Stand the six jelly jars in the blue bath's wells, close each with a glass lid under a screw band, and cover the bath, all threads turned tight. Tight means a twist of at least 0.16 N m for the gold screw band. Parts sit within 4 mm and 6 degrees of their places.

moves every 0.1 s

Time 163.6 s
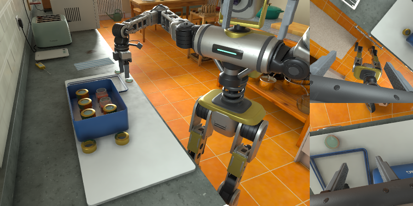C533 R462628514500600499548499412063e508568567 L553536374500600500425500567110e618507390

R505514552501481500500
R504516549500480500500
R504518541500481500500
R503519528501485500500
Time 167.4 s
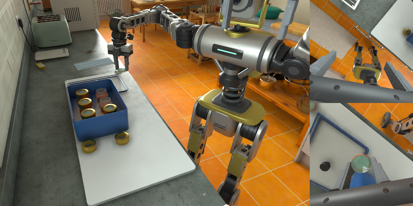C533 R459620510500600500596500472042e508568567 L553536374500600500425500567110e618507390

R488490451500480500500
R488494450500481500500
R489496450499481500500
R489497450499481500500
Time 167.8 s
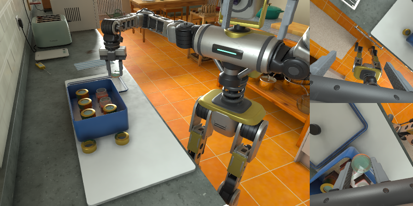C533 R454618489500600500600500500042e488570556 L553536374500600500425500567110e618507390

R489499450500481500500
R489500450500481501500
R489502451500481501500
R489504453500481500500
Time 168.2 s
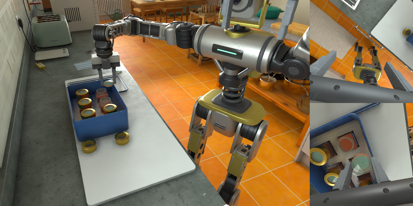C533 R450618468500600500596500528042e472575539 L553536374500600500425500567110e618507390

R491508461500482500500
R494512473499485500500e488502477
R497510486499490500500
R499504495
